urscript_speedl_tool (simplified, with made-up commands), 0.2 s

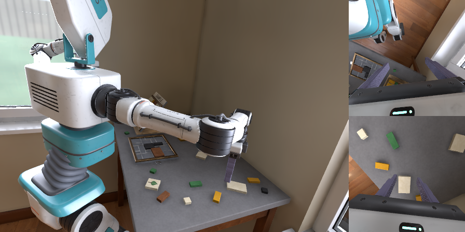R 279 491 672, -1 100 0, 35 0 94, 70. L -440 276 1013, 0 100 0, -84 0 54, 128. Base. Camera 548, 3 35 94, 100 -9 0

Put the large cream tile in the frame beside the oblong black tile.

right: speedl(in_tool([-0.149, -0.027, 0.027, 0.00, 0.00, -0.35]), a=5)
right: rq_move(115)
left: speedl(in_tool([0.000, 0.000, 0.000, 0.00, 0.00, 0.00]), a=5)
left: rq_move(0)
set_base([0.000, 0.000, 0.00])
